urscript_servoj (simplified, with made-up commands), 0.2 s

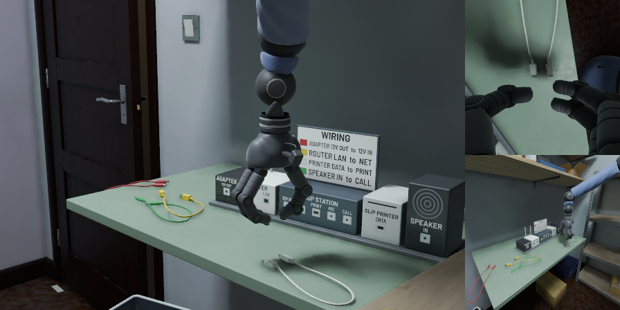R joints 94 53 -125 107 -58 -6 -27, 668 -385 88, 0 1 -100, -98 20 0, 28, tips 0 -26 159, 15 24 160, -15 24 160. Torso joints 914. Base. Camera -68 -1240 474, 58 78 -22, 80 -60 0
servoj([1.6380, 0.9262, -2.1768, 1.8631, -1.0188, -0.1125, -0.4759])
rq_move(209)
set_thumb([0.000, -0.026, 0.159])
set_index([0.015, 0.024, 0.160])
set_middle([-0.015, 0.024, 0.160])
set_torso([0.914])
set_base([0.000, 0.000, 0.0000])

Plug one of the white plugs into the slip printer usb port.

servoj([1.6447, 0.9430, -2.1949, 1.8058, -1.0019, -0.0880, -0.6988])
set_base([0.000, 0.000, -0.0004])
